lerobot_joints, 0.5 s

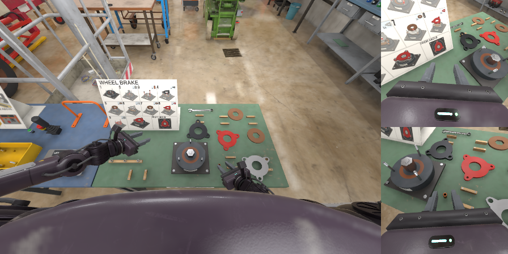R joints 24 71 -107 130 46 -31 -141, 308 -158 74, 68 30 -67, 41 -91 0, 33. L joints -4 87 -44 123 4 -5 -120, 430 228 137, 64 -50 -59, -62 -79 0, 46. Torso joints 890. Base. Head 0 57. Camera 123 1 708, 54 0 -84, 0 -100 0
{"right_j1.pos": 23.8, "right_j2.pos": 70.9, "right_j3.pos": -107.1, "right_j4.pos": 130.1, "right_j5.pos": 45.6, "right_j6.pos": -30.8, "right_j7.pos": -141.3, "right_grip.pos": 30, "left_j1.pos": -4.3, "left_j2.pos": 86.7, "left_j3.pos": -43.6, "left_j4.pos": 123.1, "left_j5.pos": 3.6, "left_j6.pos": -5.1, "left_j7.pos": -119.9, "left_grip.pos": 42, "t1.pos": 890.3, "forward.pos": 0.0, "left.pos": 0.0, "turn_left.pos": 0.0, "pan.pos": -0.1, "tilt.pos": 57.2}

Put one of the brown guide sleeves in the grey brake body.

{"right_j1.pos": 23.9, "right_j2.pos": 65.6, "right_j3.pos": -105.5, "right_j4.pos": 122.4, "right_j5.pos": 42.9, "right_j6.pos": -30.5, "right_j7.pos": -137.1, "right_grip.pos": 30, "left_j1.pos": -4.4, "left_j2.pos": 86.7, "left_j3.pos": -43.7, "left_j4.pos": 123.1, "left_j5.pos": 3.6, "left_j6.pos": -5.1, "left_j7.pos": -119.9, "left_grip.pos": 42, "t1.pos": 890.4, "forward.pos": -0.2, "left.pos": 0.1, "turn_left.pos": 0.0, "pan.pos": -0.1, "tilt.pos": 57.2}
